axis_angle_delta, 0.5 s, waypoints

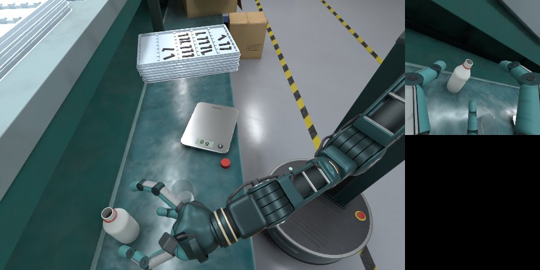R 690 -277 163, 44 -86 -26, -89 -46 0, 114, tips 0 -65 153, 56 32 152, -56 32 152. Camera 691 -82 584, -42 -47 -77, -71 70 -4

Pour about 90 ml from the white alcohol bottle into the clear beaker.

position: 0.0 0.0 -5.3; gripper: 11.4; thumb: 0.0 0.0 0.0; index: 0.0 0.1 0.0; middle: 0.0 0.1 0.0
